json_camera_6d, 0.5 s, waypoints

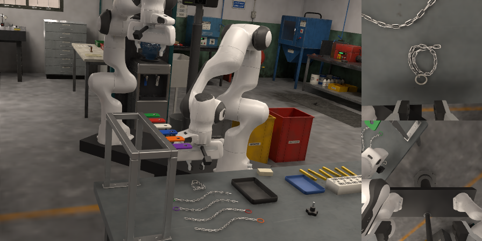R -122 -273 1520, -9 95 29, -88 -21 42, 80. L 60 179 1496, -9 95 30, -94 2 -33, 32. Camera 667, 9 -95 -29
{"right": {"position": [-0.122, -0.273, 1.520], "rotation": [-0.457, 0.220, -0.862, -0.885, -0.211, 0.415], "gripper": 0.080}, "left": {"position": [0.060, 0.179, 1.496], "rotation": [0.318, 0.308, -0.897, -0.944, 0.015, -0.329], "gripper": 0.032}}

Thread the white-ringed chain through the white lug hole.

{"right": {"position": [-0.122, -0.273, 1.520], "rotation": [-0.457, 0.221, -0.862, -0.885, -0.211, 0.415], "gripper": 0.080}, "left": {"position": [0.057, 0.231, 1.510], "rotation": [0.318, 0.306, -0.898, -0.944, 0.014, -0.329], "gripper": 0.032}}
